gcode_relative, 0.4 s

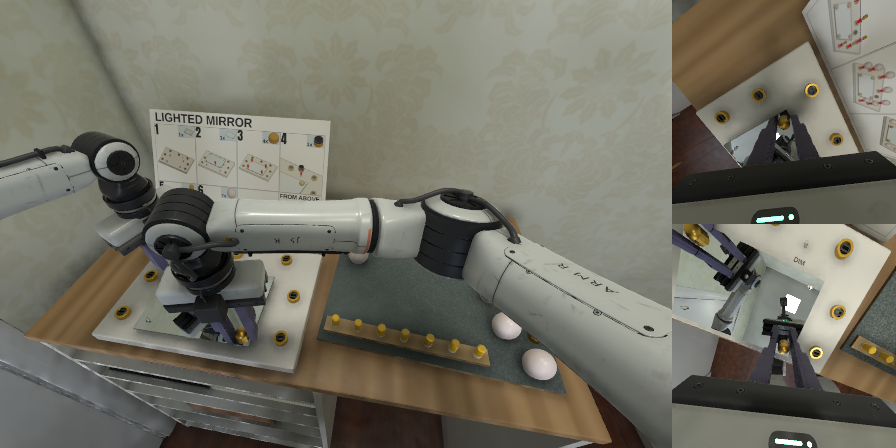R 393 103 874, 0 0 -100, -10 -100 0, 29. L 558 236 874, 0 -1 -100, 75 -67 1, 29. Base. Head -11 44. Camera 151 -16 1341, 71 -14 -70, -19 -98 0

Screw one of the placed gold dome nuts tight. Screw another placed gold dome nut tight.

T1 G91 G1 X0.3 Y0.4 Z0.0 A0.2 B0.3 C47.0 S28.6
T2 G91 G1 X0.2 Y0.1 Z-0.3 A-0.1 B-0.1 C47.1 S28.6
